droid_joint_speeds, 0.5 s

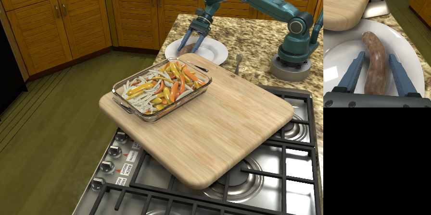R joints 1 69 47 55 73 67, 397 150 20, 4 78 -62, 100 -2 3, 52. Camera -355 1139 770, 52 -56 -65, -76 -65 -5

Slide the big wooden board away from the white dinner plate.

[-0.05, -0.41, 0.04, -0.13, 0.18, 0.25, 0.35]
